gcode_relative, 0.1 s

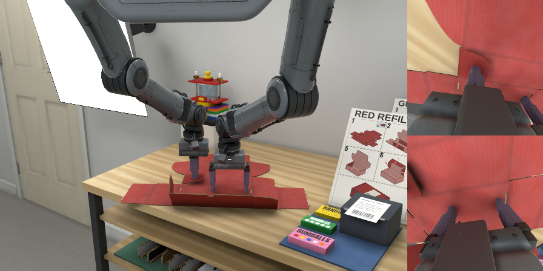R 405 -58 15, 0 0 -100, 0 -100 0, 94. L 487 62 26, 0 0 -100, -2 -100 0, 0. Base. Camera -851 -106 588, 95 10 -30, 9 -100 -2

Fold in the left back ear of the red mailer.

T1 G91 G1 X0.0 Y0.0 Z0.0 A0.0 B0.0 C0.0 S94.0
